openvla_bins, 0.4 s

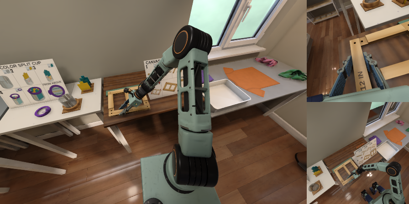R -230 63 747, -71 57 42, -24 -75 62, 39. Base. Camera 643, 0 -64 -77

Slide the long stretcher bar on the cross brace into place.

127 129 127 128 126 126 1 128 128 128
